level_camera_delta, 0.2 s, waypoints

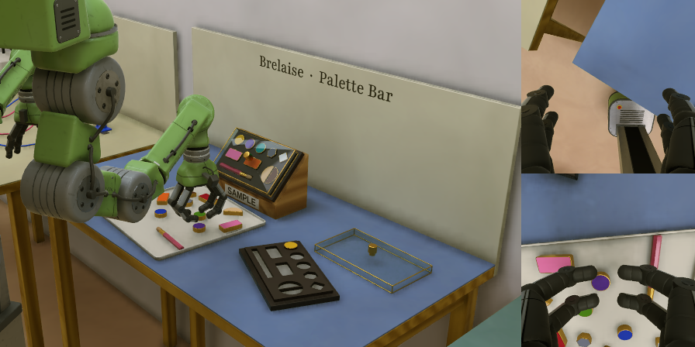R -138 724 1466, 1 100 0, -83 0 -55, 21, tips 19 -19 131, 18 18 130, -18 18 130, -18 -19 131. L -579 665 1716, 0 100 0, 96 0 -27, 126, tips 18 74 147, 18 -74 147, -18 -74 147, -18 74 147. Base. Camera 772, 0 38 92, 100 -1 0

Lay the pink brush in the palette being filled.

R453501494500499500499t500501500i500500500m500500500r500500500 L500500500500500500500 B500500500
